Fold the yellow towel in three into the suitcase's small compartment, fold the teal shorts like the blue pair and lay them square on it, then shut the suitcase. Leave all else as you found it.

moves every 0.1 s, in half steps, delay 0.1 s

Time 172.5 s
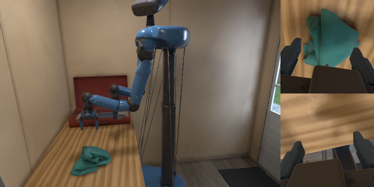C516 R449651596500600500496500600094e499613652 L410650540499600500600501504094e488611551

B494553509
B494552509
B494551509
B494549509
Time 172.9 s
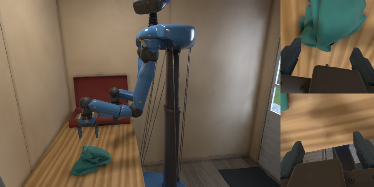C516 R453650571500600500493500600094e501613628 L416650513499600500600501507094e493611526

B495547508
B495544508
B495540507
B496536506
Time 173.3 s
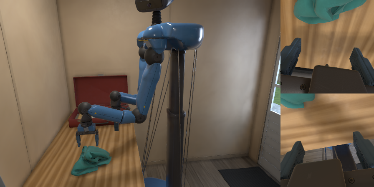C516 R457651548500600500491500600094e504613608 L422651489499600500600501509094e499611505

B497533506
B497529505
B497524504
B498519503
